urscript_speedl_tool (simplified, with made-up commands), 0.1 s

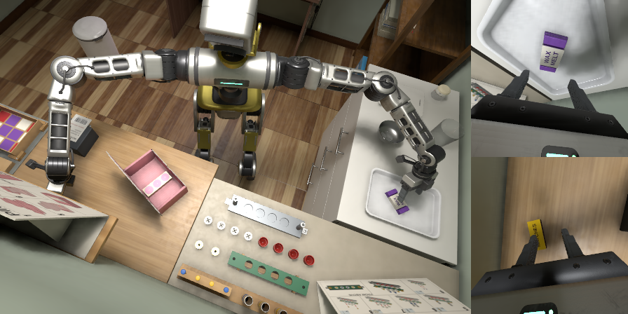R -589 984 307, -42 90 -5, 1 7 100, 47. L 739 966 299, 15 91 -38, 93 0 36, 78. Base. Camera 1057, 5 91 42, 100 -6 0

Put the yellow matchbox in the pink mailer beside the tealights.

right: speedl(in_tool([-0.015, 0.003, 0.033, 0.00, 0.00, 0.00]), a=5)
right: rq_move(145)
left: speedl(in_tool([0.015, 0.000, 0.032, 0.00, 0.00, 0.00]), a=5)
left: rq_move(75)
set_base([0.000, 0.000, 0.00])
